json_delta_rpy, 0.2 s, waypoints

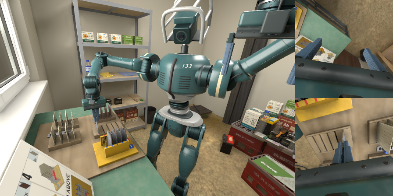R 400 -306 967, -3 1 -100, 92 -39 -3, 3. L 372 309 1306, 0 0 -100, 0 100 0, 110. Base. Camera 755 288 1350, -76 -54 -36, -59 80 5

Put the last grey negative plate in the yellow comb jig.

{"right": {"position": {"x": 1.0, "y": 1.8, "z": 40.7}, "rotation": {"roll": 0.0, "pitch": -0.1, "yaw": 0.1}, "grip": 0.00}, "left": {"position": {"x": -0.4, "y": 0.2, "z": 0.1}}, "base": {"forward": -0.2, "left": -0.1, "turn_left": 0.0}}
